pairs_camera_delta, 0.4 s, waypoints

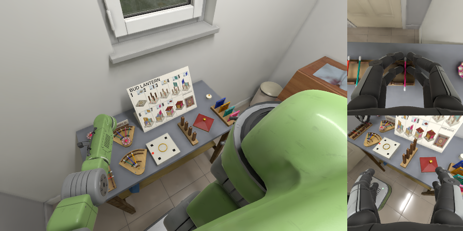R 253 77 698, -64 17 75, 46 -70 55, 126, tips 18 -74 147, 18 74 147, -18 74 147, -18 -74 147. L -420 221 810, -47 73 50, -51 -68 53, 6, tips 18 11 147, 18 -11 147, -18 -11 147, -18 11 147. Base. Camera 811, 0 -61 -79

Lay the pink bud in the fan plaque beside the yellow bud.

R: position x=+0 y=+0 z=+0 rotation rx=+0.1 ry=+0.0 rz=+0.0 | L: position x=+0 y=+0 z=+0 grip=-6 thumb thumb_x=+0 thumb_y=-6 thumb_z=+0 index index_x=+0 index_y=+6 index_z=-1 middle middle_x=+0 middle_y=+7 middle_z=-1 ring ring_x=+0 ring_y=-6 ring_z=-1
